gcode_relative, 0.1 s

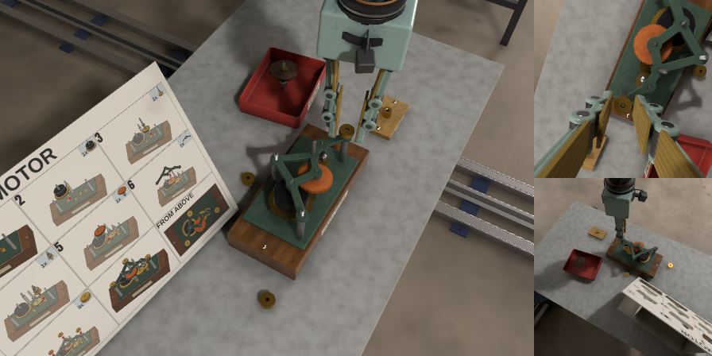R 722 381 144, 0 0 -100, 26 -97 0, 32. Camera 1309 573 834, -50 -30 -81, -51 86 0

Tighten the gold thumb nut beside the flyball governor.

G91 G1 X-0.1 Y0.0 Z0.3 A0.0 B0.0 C8.8 S31.8
